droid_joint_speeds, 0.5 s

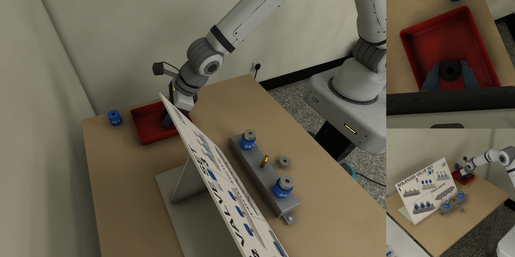R joints 10 38 95 -15 18 -158, 727 -130 25, 46 -16 -87, -32 -95 0, 34. Torso joints 408. Base. Camera 854 316 514, -28 -58 -76, -90 43 1

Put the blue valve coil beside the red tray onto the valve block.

[0.00, -0.02, 0.01, 0.01, 0.01, -0.01, 0.53, 0.000, 0.000, 0.000, 0.000]
